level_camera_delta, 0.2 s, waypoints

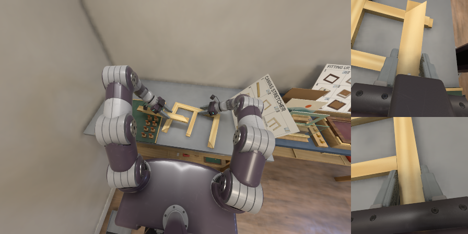R 197 716 540, -72 64 27, 35 0 94, 40. L -43 627 443, 67 71 -21, -29 -1 -96, 40. Base. Camera 740, 0 83 56, 100 0 0

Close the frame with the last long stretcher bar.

R500500500500500500490 L544499455499503499490 B500500500
